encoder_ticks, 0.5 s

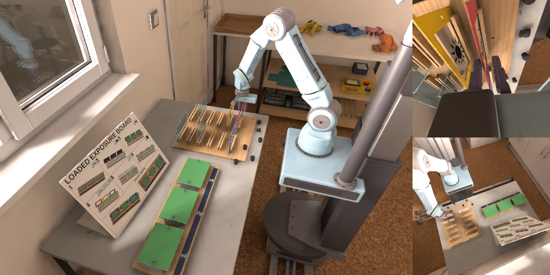R joints 12 33 -14 125 11 28 41, 439 -163 853, 0 0 -100, -100 -2 0, 18. Torso joints 491. Base. Camera 238 1016 1665, 24 -72 -65, -95 -31 -1
2184,2419,1887,3466,2175,2369,2514,18,491,0,0,2048

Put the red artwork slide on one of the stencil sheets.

2187,2420,1889,3469,2179,2363,2513,0,491,0,0,2048
